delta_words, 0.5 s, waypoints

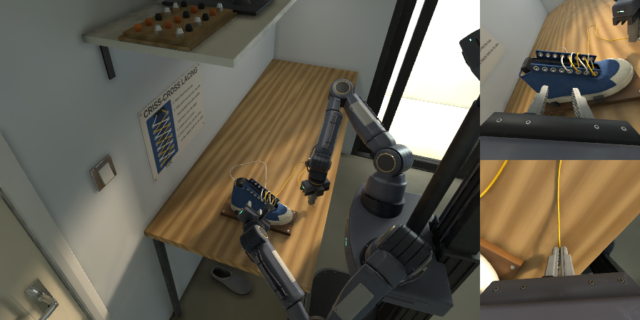R 314 1018 916, 0 100 0, 95 0 32, 3. L 57 911 783, 4 41 91, 77 56 -29, 42. Base. Camera 1047, 0 65 76, 100 0 0

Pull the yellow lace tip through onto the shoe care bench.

R left 53 up 73 away 6 cw 12 tipleft 7 open 1 L right 0
